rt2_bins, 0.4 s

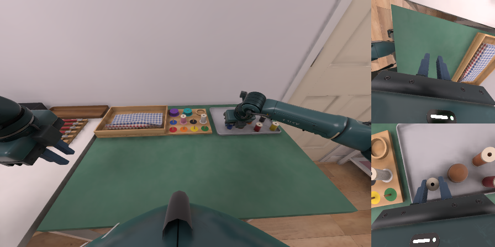R 556 -243 36, 50 -1 -87, 1 -100 1, 27. L 317 312 152, 15 0 -99, 99 0 15, 18. Base. Camera 113 -4 438, 75 -3 -66, -4 -100 0

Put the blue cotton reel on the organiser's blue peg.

0 129 130 161 128 128 128 198 128 128 128 128 128 128 213 128 128 128
